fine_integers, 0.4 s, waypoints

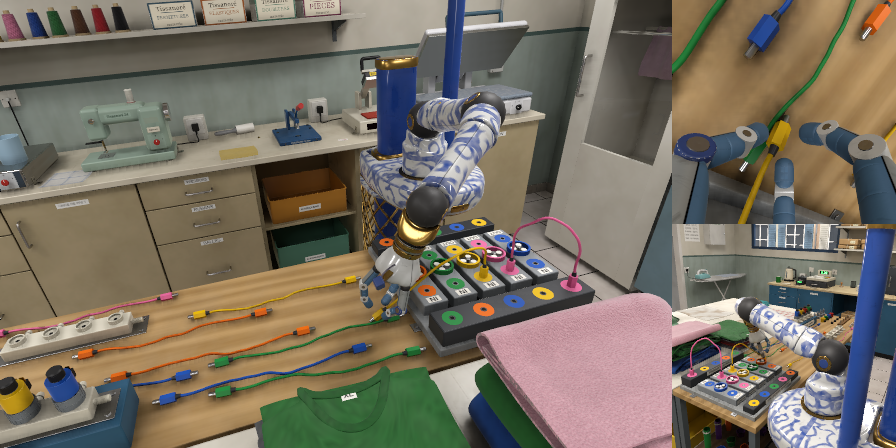R 547 -348 46, -15 -30 -94, -97 -12 20, 31, tips 0 -24 147, 20 12 146, -20 12 147. Base. Camera 1161 -591 612, -85 22 -48, 28 96 -7
54689,-34823,4556,21268,-18256,1193,3132,0,-2389,14654,2044,1178,14639,-2024,1192,14660,0,0,0

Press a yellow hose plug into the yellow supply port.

54522,-35029,2869,21244,-18279,1181,3148,0,-2402,14626,2117,1209,14663,-2048,1216,14671,-1,-8,0
